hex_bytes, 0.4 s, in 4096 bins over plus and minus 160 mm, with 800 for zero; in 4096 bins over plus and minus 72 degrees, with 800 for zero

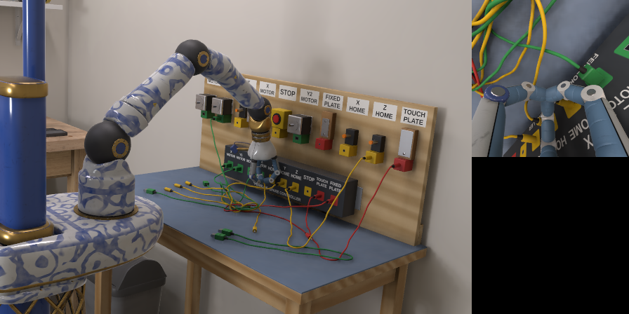R 128 513 1877, 14 98 15, 67 -21 71, 0, tips 0 -11 132, 5 -3 132, -7 0 133. Base. Camera 582, 2 23 97, 100 -7 0

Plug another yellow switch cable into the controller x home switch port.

80C7637E2800800800CAD800800800800800800800800800800800800
